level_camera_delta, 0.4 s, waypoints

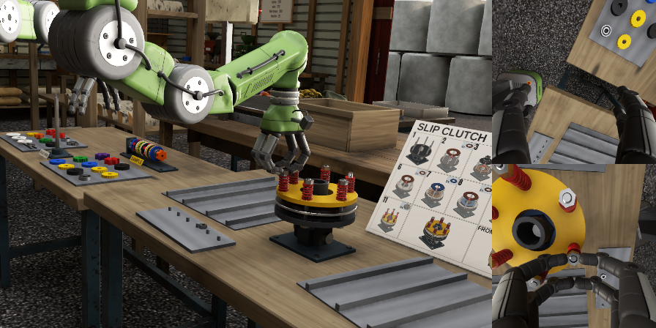R 87 273 1131, 0 100 -1, -83 0 -56, 13, tips 18 -15 130, 18 14 130, -18 8 127, -18 -7 128. L -427 215 1585, 0 100 0, 46 -1 89, 126, tips 19 74 147, 18 -74 147, -18 -74 146, -18 74 147. Base. Camera 1250, 1 22 98, 100 -6 0

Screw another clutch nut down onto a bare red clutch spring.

R515501501501607500497t500502499i500499499m500504502r500496501 L500500500t500499501i500501500m500500500r500501499 B500500500
